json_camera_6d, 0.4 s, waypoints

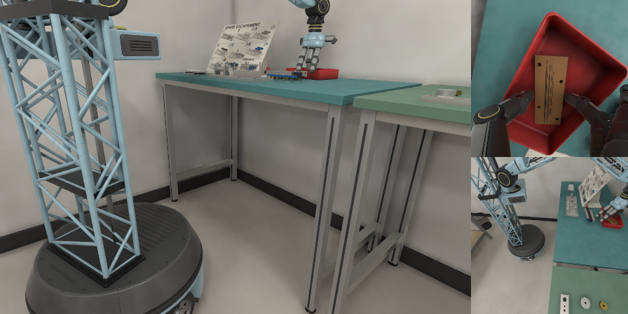R 365 -411 1325, 0 94 35, -46 31 -84, 59, tips 0 -42 176, 30 125 157, 0 40 178, -30 124 157. Base. Camera 951, 1 -94 -35
{"arm": {"position": [0.365, -0.411, 1.325], "rotation": [0.890, 0.162, -0.426, -0.455, 0.308, -0.835], "gripper": 0.059, "thumb": [0.000, -0.042, 0.176], "index": [0.030, 0.125, 0.157], "middle": [0.000, 0.040, 0.178], "ring": [-0.030, 0.124, 0.157]}, "base": [0.000, 0.000, 0.000]}

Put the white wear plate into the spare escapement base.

{"arm": {"position": [0.363, -0.472, 1.301], "rotation": [0.890, 0.162, -0.426, -0.455, 0.308, -0.835], "gripper": 0.060, "thumb": [0.000, -0.043, 0.176], "index": [0.030, 0.125, 0.156], "middle": [0.000, 0.040, 0.178], "ring": [-0.030, 0.124, 0.157]}, "base": [0.000, 0.000, 0.000]}
